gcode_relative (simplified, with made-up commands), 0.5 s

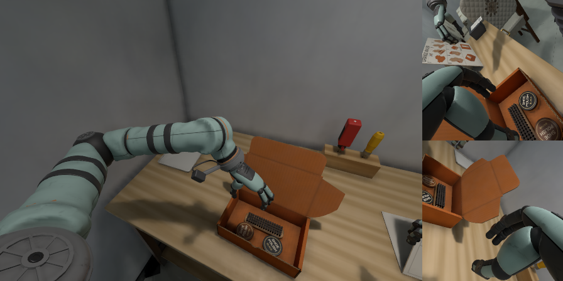R 435 -226 225, 10 14 -98, 57 80 18, 35, tips 13 16 104, 17 63 106, 3 63 105. L 393 111 214, 0 0 -100, -9 100 0, 62, tips 13 -2 104, 18 -77 105, 3 -77 105. Base. Head 30 33. Camera 140 44 624, 65 42 -63, 50 -87 -7

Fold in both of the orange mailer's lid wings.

T1 G91 G1 X0.7 Y0.1 Z22.2 A0.2 B0.8 C-0.5 S34.7
T2 G91 G1 X1.0 Y0.4 Z23.2 A0.0 B0.0 C0.0 S62.9
